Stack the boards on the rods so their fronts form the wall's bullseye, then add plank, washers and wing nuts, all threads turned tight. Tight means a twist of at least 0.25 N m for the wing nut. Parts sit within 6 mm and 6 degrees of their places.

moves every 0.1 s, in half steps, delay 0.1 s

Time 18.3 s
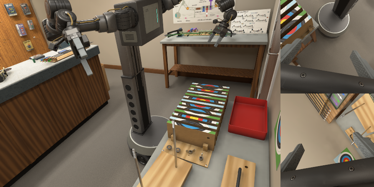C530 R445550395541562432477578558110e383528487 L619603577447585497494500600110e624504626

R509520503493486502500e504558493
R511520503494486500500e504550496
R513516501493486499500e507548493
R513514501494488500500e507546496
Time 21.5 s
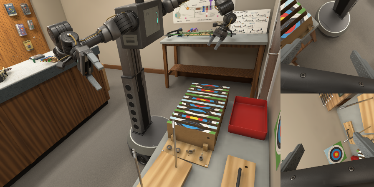C530 R453564395556553436465585540110e388559484 L619610577447585497494500600110e624511626

R501558501e499554504 L500560500e503556497
R501552501e500550503 L500554500e501550499
R500542500e500542500 L500542500e500542500
R500542500e500542500 L499542501e500542500
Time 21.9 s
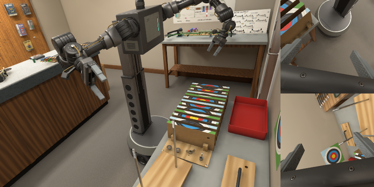C530 R453576395556553436465585540110e388571484 L620622577447585497494500600110e624524626

R499540501e500542500 L499540501e500542500
R499540501e500542500 L500540500e500542500
R500538500e500540500 L501538499e499540501
R500544500e500542500 L500544500e500544500
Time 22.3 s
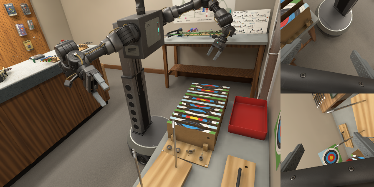C530 R453585395556553436465585540110e387580484 L619630577447585497494500600110e624532626

R500544500e500544500 L501544501e500544500
R500544500e500544500 L500544500e500544500
R501542501e501544499 L500542500e500542500
R501540501e500542500 L499540501e500540500
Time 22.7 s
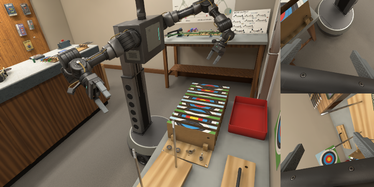C530 R453594395556553436465585540110e388589484 L619639577447585497494500600110e624541626

R500542500e500540500 L500542500e500542500
R500544500e499542501 L501544501e500544500
R500544500e500544500 L500544500e500544500
R500540500e500542500 L500542500e500542500
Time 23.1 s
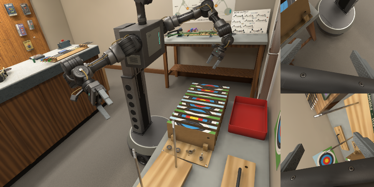C530 R453602395556553436465585540110e387597484 L619648577447585497494500600110e624550626

R500540500e500540500 L500540500e500540500
R499540501e500540500 L500540500e500540500
R499540501e500540500 L500538500e499540501
R500542500e500544500 L500542500e499544501
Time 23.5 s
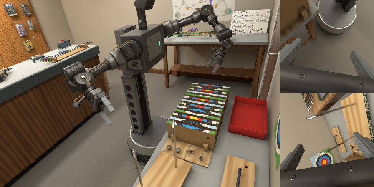C530 R453611395556553436465585540110e387605484 L619656577447585497494500600110e624558626

R500540500e501544496 L500540500e499542501
R500534500e503542494 L499536501e497540503
R501524501e501530496 L500526500e499528501
R501514501e501516499 L501516501e499516499
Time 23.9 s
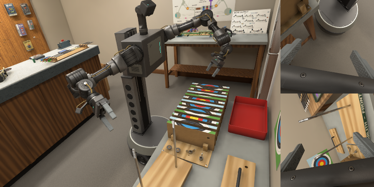C530 R453618395556553436465585540110e388613484 L619664577447585497494500600110e624566626

Le500504500
L499502501
hold
hold
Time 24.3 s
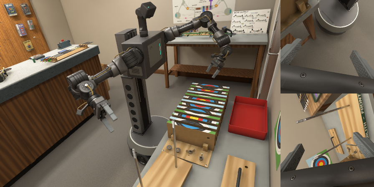C530 R453619395556553436465585540110e388614484 L619665577447585497494500600110e624566626

hold
R523506514500498500460
R548510530500496500460
R577516550500494500460
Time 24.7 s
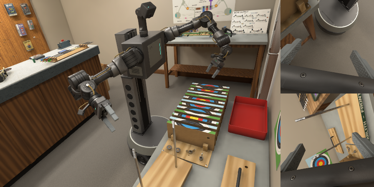C530 R456620397556553437465585540099e388614484 L619665577447585497494500600110e624566626

R594518561500490500460e510512490
R608522569500484500460e515510481
R611522572500478503467e521498470
R613524574497466511500e524482459
